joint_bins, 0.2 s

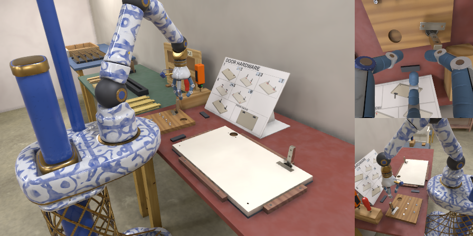R joints -25 27 2 107 -1 47 -19, 453 197 130, -2 0 -100, 70 72 -1, 41, tips 0 -28 147, 25 14 146, -25 14 146. Torso joints 586. Base. Camera -160 -903 610, 42 80 -43, 87 -49 -8

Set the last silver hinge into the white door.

114 135 128 120 125 128 146 73 128 128 128 128 128 128 128 128 128 128 128 128 128
